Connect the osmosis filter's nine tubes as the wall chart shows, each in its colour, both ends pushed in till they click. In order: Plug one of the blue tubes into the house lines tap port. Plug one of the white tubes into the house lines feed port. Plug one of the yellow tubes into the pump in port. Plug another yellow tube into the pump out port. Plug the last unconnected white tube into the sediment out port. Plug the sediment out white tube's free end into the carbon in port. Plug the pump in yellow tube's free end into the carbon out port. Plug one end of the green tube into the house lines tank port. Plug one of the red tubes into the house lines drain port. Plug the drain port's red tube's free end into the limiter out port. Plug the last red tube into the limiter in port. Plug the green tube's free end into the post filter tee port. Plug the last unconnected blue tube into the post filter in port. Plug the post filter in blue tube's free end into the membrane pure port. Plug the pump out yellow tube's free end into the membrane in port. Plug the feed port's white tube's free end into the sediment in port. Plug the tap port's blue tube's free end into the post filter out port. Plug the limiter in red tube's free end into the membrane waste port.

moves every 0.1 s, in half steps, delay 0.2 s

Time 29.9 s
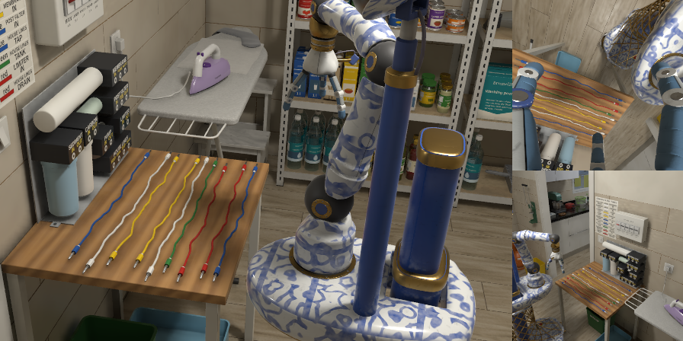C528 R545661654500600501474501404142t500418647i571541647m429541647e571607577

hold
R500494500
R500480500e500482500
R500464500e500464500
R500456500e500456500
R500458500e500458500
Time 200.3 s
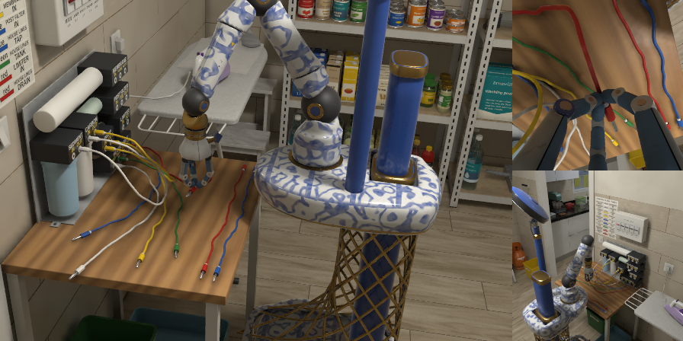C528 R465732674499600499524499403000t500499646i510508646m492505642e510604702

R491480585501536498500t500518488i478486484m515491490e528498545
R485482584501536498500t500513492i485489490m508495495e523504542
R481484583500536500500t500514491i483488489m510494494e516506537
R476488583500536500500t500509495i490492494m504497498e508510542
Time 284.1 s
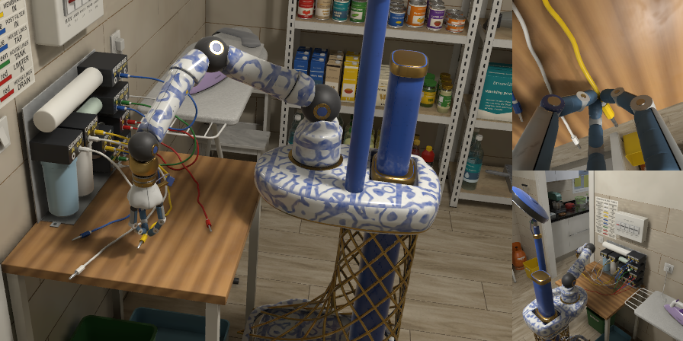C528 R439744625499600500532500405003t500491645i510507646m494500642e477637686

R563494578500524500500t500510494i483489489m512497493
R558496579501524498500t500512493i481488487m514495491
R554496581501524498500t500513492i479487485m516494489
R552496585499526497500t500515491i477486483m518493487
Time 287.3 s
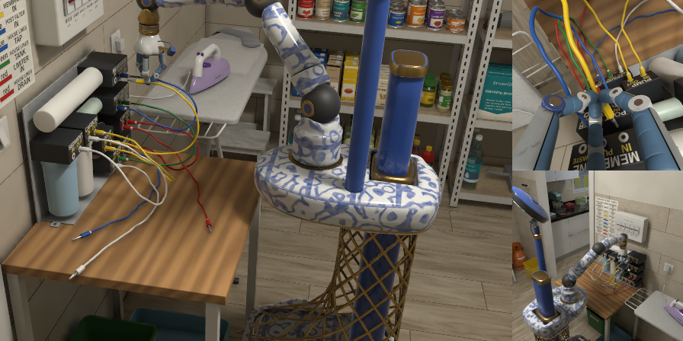C528 R422682737496600500409497459000t500491645i509505645m494500642e504618726

Rt500508496i487493492m509498496
Rt500505497i490494494m506500497
hold
Rt500506497i489494494m507500497
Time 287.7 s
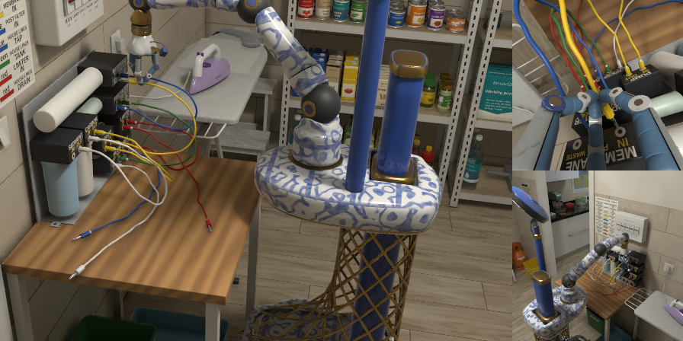C528 R419683737496600501409497459001t500491645i509505646m494500643e502619725

hold
hold
hold
hold
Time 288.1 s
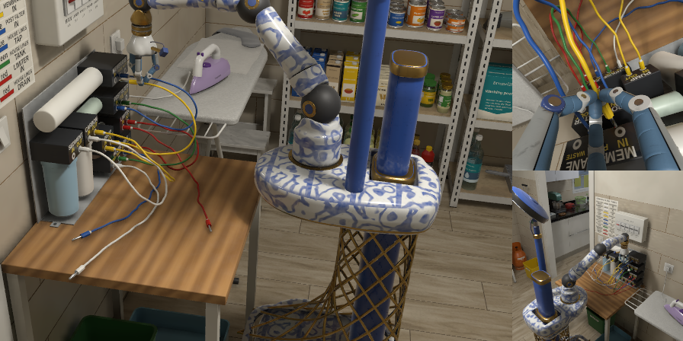C528 R419683737496600501409497459002t500491645i510506646m494500643e502619725

R494500501
R490500501t500508496i486492492m509498496
R487500501500498500500i486492491m510498495
R484498502500496500500
R483498503t500509495i485492491m510497495
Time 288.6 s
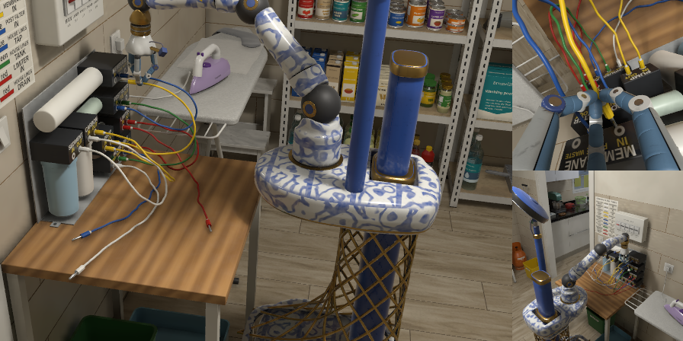C528 R417683737496600501409497459001t500491645i510506646m494500643e501621725

R483500503
R482500502
R482498502
R484498502
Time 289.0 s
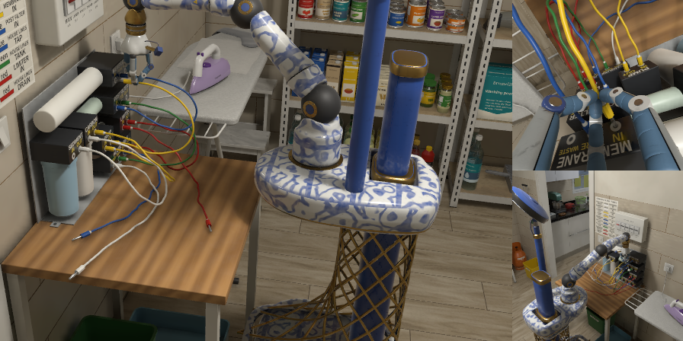C528 R414683738496600500409497458001t500491645i509506646m494500643e496625725

R489498502i486492491
R490500501t500505497i490495494m505501498
Rt500498500i499500498m497505502
Rt500493501i505503500m491509503
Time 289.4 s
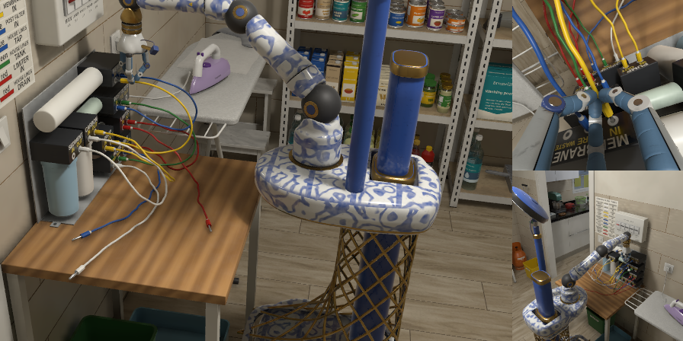C528 R411683738496600500409497458001t500491645i509505646m494499643e493627724

Rt500492501i506504500m490509503
Ri506504501m491510503
Rt500498501i503502501m492509504
Rm495507502
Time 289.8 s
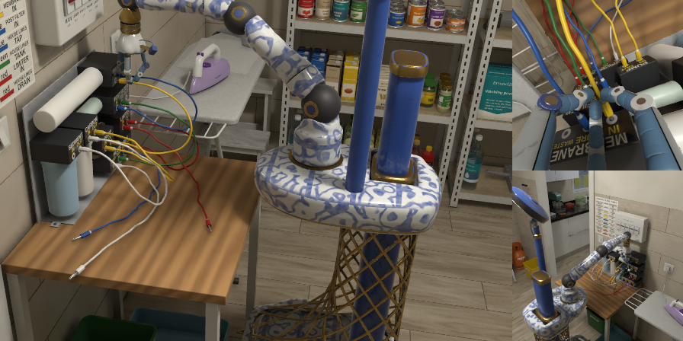C528 R411683739496600501409497458014t500483646i514507646m487504645e493627724

Rm497505502
Rm499504501
R500500500501500503500m501503501
R503500499501502513500
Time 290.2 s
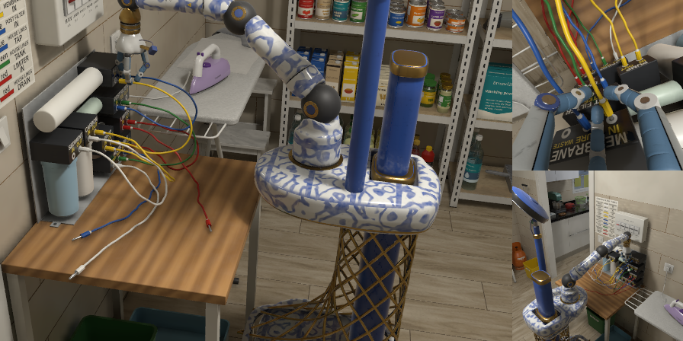C528 R411683738496600501409497458022t500483647i516509647m481511647e493627724

R507502500502502526500m502501500
R511502498503504531500m503501500
R512502496504504534500m503500499
R511504495504504534500m503499499
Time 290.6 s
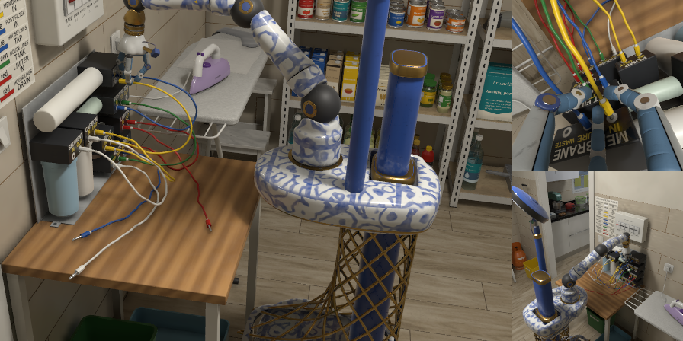C528 R411683739483598503410485459022t500483647i516509647m482512648e505618726

R512502496503504531500m504498499
R511502498502502533500m504498499
R511504498502502533500t500503500i497499500m503498499
R511504498503504531500t500505498i495497498m507496497
